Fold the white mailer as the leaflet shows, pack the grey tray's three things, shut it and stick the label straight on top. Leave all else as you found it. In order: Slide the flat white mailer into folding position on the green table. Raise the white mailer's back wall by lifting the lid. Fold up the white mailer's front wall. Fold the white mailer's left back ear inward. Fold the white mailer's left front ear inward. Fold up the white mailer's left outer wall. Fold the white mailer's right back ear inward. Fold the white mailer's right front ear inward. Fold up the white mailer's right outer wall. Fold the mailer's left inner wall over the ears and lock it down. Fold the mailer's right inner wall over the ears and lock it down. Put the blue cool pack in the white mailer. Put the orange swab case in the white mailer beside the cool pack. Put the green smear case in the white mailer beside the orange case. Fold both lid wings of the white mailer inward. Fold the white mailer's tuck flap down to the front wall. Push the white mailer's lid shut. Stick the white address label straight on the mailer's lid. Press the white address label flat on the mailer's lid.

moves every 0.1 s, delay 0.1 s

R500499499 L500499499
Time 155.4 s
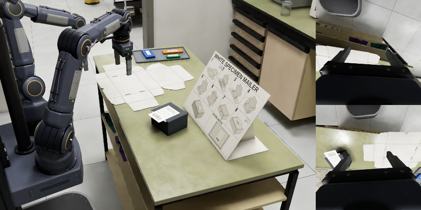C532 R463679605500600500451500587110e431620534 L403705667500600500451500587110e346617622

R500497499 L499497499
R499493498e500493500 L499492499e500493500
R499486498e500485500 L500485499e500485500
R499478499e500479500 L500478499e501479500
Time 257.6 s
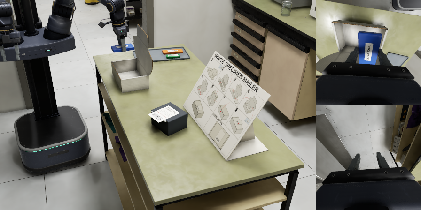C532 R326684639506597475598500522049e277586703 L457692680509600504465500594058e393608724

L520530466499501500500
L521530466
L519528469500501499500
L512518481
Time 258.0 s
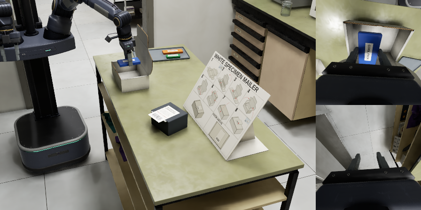C532 R326684639506597475598500522049e277586703 L465705665509600504467499594058e403630715

hold
L500497501499500500500
hold
hold
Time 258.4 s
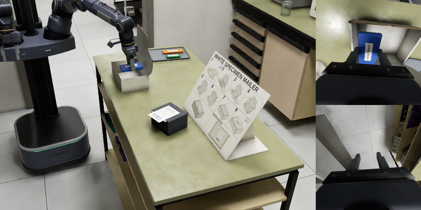C532 R326684639506597475598500522049e277586703 L467706664509600503467500594058e405634715

hold
hold
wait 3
L500510502
L501522503
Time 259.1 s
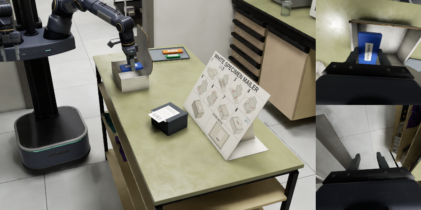C532 R326684639506597475598500522049e277586703 L467707664509600503467500594058e405634715

L501530502
L501530501
L499531501
L499529501
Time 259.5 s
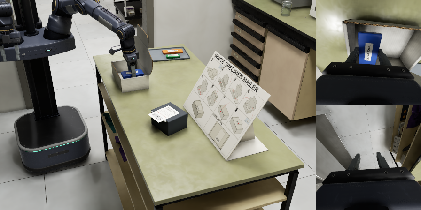C532 R326684639506597475598500522049e277586703 L468720664509600503467500594058e407641713

L499524501
L499520501500500500505
L499511501
hold
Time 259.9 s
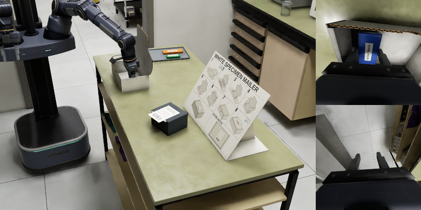C532 R326684639506597475598500522049e277586703 L467730664509600504467499594058e408646713

hold
hold
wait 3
L498479500
L497459500
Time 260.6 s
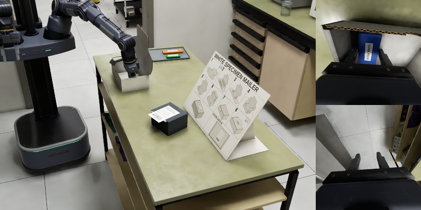C532 R326684639506597475598500522049e277586703 L467730664509600504467499594063e407644713

L494446501
L490448506
L486448514500501499500e480456506
L482450524e475448512
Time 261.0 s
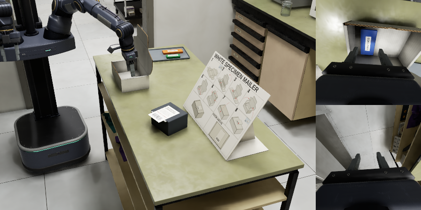C532 R326684639506597475598500522049e277586703 L465709665509600503467500594063e402628715

L477453537500500499500
L474456548501500499497
L471458554501500499500
L472459556501500499500
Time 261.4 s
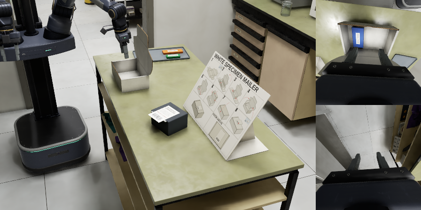C532 R326684639506597475598500522049e277586703 L455690681511599503468501595063e389602728

L481462555
L494466553
L514471550501501500500
L532476546
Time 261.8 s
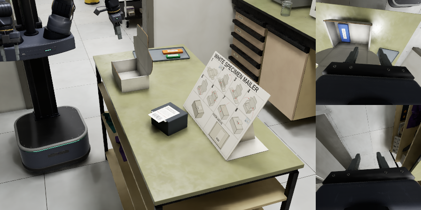C532 R326684639506597475598500522049e277586703 L449675704512599503468501595060e384588747

L546483544501501499500
L551491540501502499500
L552498537501502500497
L550504535500502500500
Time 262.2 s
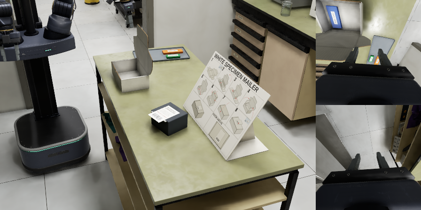C532 R326684639506597475598500522049e277586703 L469669721512599504471500596060e394591751

L548511533500503499500
L545517533500503499500
L539523531
L536528532500502499500
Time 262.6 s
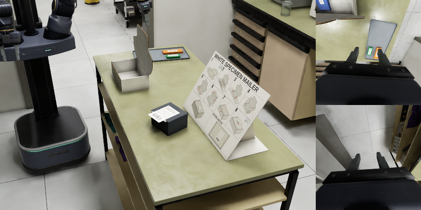C532 R326684639506597475598500522049e277586703 L489675735512599503474500597057e409600751

L532531530500502499500
L531533531500502500500
L531534530499502500500
L530534530499502499500
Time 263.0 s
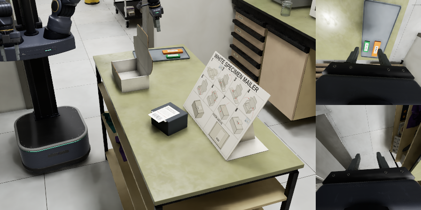C532 R326684639506597475598500522049e277586703 L503689748512599503477500597057e422612754

L530534531500502499500
L530534530
L527535527500501499500
L523535523500502499500
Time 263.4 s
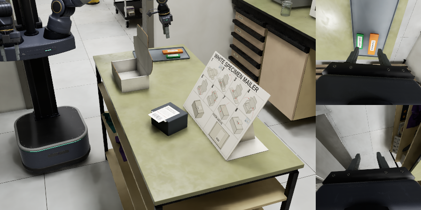C532 R326684639506597475598500522049e277586703 L516704761512599503479500598057e434629760

L515538517
L509538510
L503523503
L500508501
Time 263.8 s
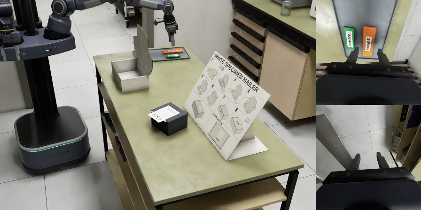C532 R326684639506597475598500522049e277586703 L523719767512599503481500598057e439642764

L498499500
hold
L499500500
L499510501
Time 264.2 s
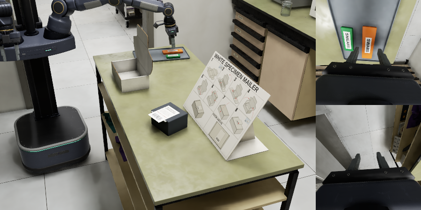C532 R326684639506597475598500522049e277586703 L522720767513599503481500598057e439641764

L499520501
L498523501
L499518500
L498510501
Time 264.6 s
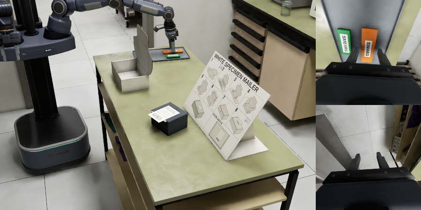C532 R326684639506597475598500522049e277586703 L523728767513599503481500598057e440647764

L499502501
hold
L498499500500500500497
hold
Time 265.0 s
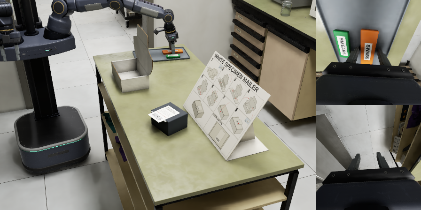C532 R326684639506597475598500522049e277586703 L523730767513599503481500598057e440647764

hold
hold
hold
L499499500500500500497
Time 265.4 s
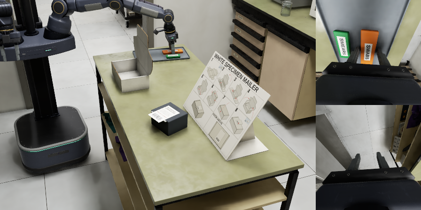C532 R326684639506597475598500522049e277586703 L522730767513599503481500598054e440647764

hold
L499499501500500500497
hold
L498498501500500500497
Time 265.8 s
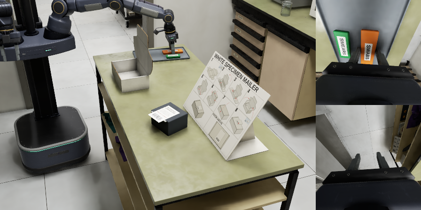C532 R326684639506597475598500522049e277586703 L523730767513599503481500598048e441647764

L498498500
L499498500500500499497
L499499500
L499499500500500500497
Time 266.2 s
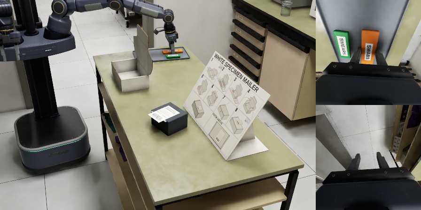C532 R326684639506597475598500522049e277586703 L523730767513599503481500598042e440647764

hold
L499499501499500500497
L498499501e500503496
L498499501500500500497e500503497
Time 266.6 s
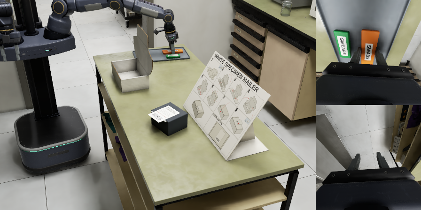C532 R326684639506597475598500522049e277586703 L523730767513599502481501598042e440647763

hold
hold
hold
L499484501
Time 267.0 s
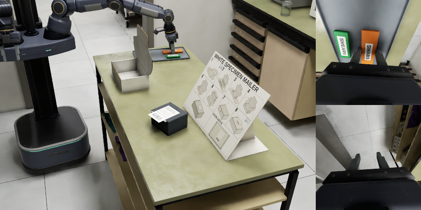C532 R326684639506597475598500522049e277586703 L523730767513599502481500598042e440647763

L498469500
L496456498
L493453495
L486452488500499500500
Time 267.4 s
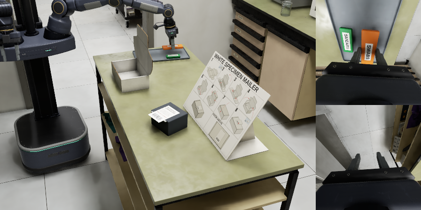C532 R326684639506597475598500522049e277586703 L522717766513599502481500598042e438637762

L478455481
L470456473500498500500
L465458468
L462458466500498500500
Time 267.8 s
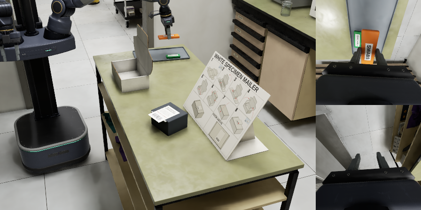C532 R326684639506597475598500522049e277586703 L512699757513599502479500598042e427618756

L462458466500498500500e466463483
L462458466500498500500
L462461466500497501500
L458464465500497501500
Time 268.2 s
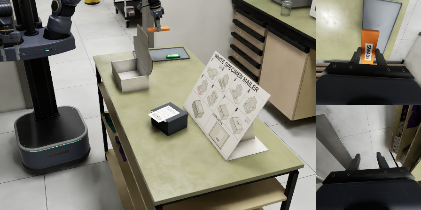C532 R326684639506597475598500522049e277586703 L497682742513599503476501597042e412603751

L452468463500497500500
L445475461501497500500
L441483461501497501500
L438493458500497501500
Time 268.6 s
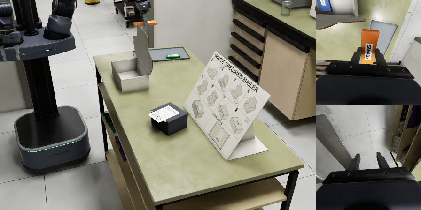C532 R326684639506597475598500522049e277586703 L476670726513599504472500596042e395592751

L437501457
L444511459500498500500
L454519459
L473526462500499500500
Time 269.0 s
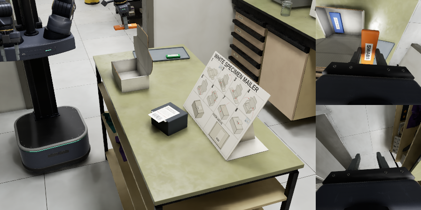C532 R326684639506597475598500522049e277586703 L452672709513599504469500595042e383588748

L492532466
L508536470
L516537472
L519537473
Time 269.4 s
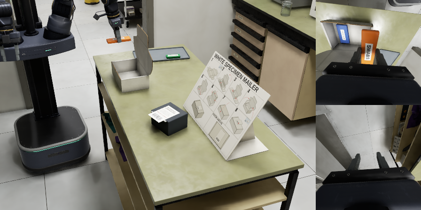C532 R326684639506597475598500522049e277586703 L450686694513599505468500595042e387597733

L519537473499500500500
L520537472
L519535474
L512522484
